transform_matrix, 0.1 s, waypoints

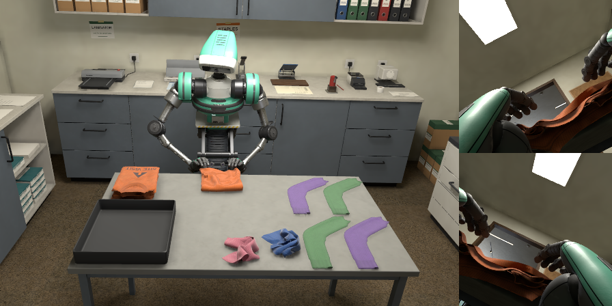R 536 -70 -2, 95 28 -15, 15 2 99, 83, tips 15 -2 124, 21 96 125, 4 96 125, -13 96 122, -27 95 107. L 542 58 -2, 95 -27 -15, -15 1 -99, 83, tips 15 3 125, 21 -96 126, 4 -96 125, -12 -96 122, -27 -95 107. Base. Camera 2385 -74 1012, -90 6 -44, 5 100 3
right matrix: -0.282 0.148 0.948 0.536 0.959 0.022 0.282 -0.070 0.021 0.989 -0.148 -0.002; gripper: 0.083; thumb: 0.015 -0.002 0.124; index: 0.021 0.096 0.125; middle: 0.004 0.096 0.125; ring: -0.013 0.096 0.122; little: -0.027 0.095 0.107
left matrix: -0.272 -0.147 0.951 0.542 -0.962 0.014 -0.273 0.058 0.027 -0.989 -0.146 -0.002; gripper: 0.083; thumb: 0.015 0.003 0.125; index: 0.021 -0.096 0.126; middle: 0.004 -0.096 0.125; ring: -0.012 -0.096 0.122; little: -0.027 -0.095 0.107
base: 0.000 0.000 0.000

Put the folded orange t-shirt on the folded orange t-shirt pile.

right matrix: -0.283 0.093 0.955 0.551 0.959 0.018 0.282 -0.070 0.009 0.996 -0.094 0.000; gripper: 0.081; thumb: 0.015 -0.001 0.124; index: 0.021 0.095 0.125; middle: 0.004 0.095 0.125; ring: -0.013 0.095 0.122; little: -0.028 0.096 0.106
left matrix: -0.273 -0.090 0.958 0.556 -0.962 0.006 -0.274 0.060 0.019 -0.996 -0.088 0.000; gripper: 0.080; thumb: 0.015 0.000 0.125; index: 0.021 -0.095 0.125; middle: 0.004 -0.094 0.125; ring: -0.012 -0.095 0.122; little: -0.028 -0.096 0.106
